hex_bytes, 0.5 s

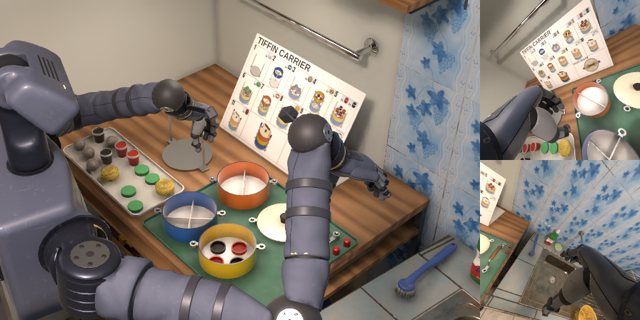R 193 940 1049, 0 100 0, 88 0 47, 96, tips 15 -12 123, 21 106 124, 4 106 125, -13 107 122, -28 104 102. L -102 1128 1472, 1 100 0, -51 0 -86, 33, tips 15 -22 125, 21 -70 126, 4 -71 125, -12 -71 122, -27 -73 109. Base. Camera 1332, -1 63 78, 100 1 0

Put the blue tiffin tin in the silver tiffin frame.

80080080080080080000080080080080080080080080080080080080080080080072C945C7F7FA8003CBDE88007917E88008537E88008447F580083E8017FF838801800800800
